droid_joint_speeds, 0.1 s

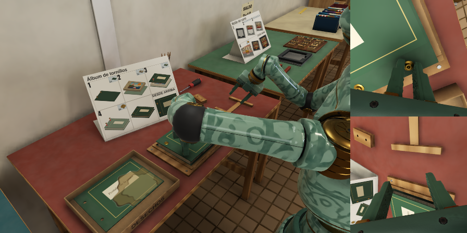R joints 41 20 -26 121 78 -140 -9, 523 -174 953, 51 8 -85, -84 -16 -52, 54. L joints 108 33 -121 89 121 -76 123, 531 198 879, -1 0 -100, -76 66 0, 14. Torso joints 299. Base. Camera 61 764 1554, 55 -61 -57, -75 -66 -3

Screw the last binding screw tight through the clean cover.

[0.00, 0.00, 0.00, 0.00, 0.00, 0.00, 0.00, 0.51, 0.13, -0.13, -0.24, -0.10, 0.22, 0.12, 1.49, 0.87, 0.000, 0.000, 0.000, 0.00]
